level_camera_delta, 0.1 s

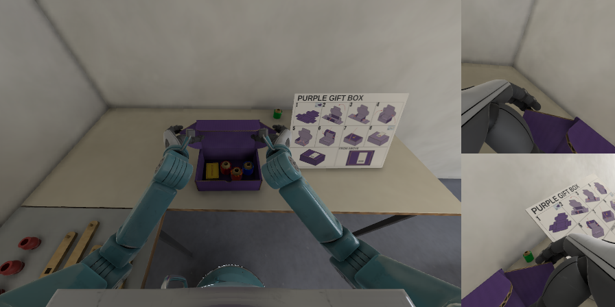R 123 370 408, -42 43 80, 88 0 47, 79, tips 15 0 124, 21 93 126, 4 94 125. L -143 370 405, 41 44 80, 89 0 -45, 79, tips 15 0 124, 21 -93 125, 4 -95 125. Base. Head 0 50. Camera 1334, 0 77 64, 100 0 0

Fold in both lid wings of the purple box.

R505504492501505500499t500500500i500500500m500499500 L496505493501495501501t500500500i500500500m500501500 B500500500 E501500
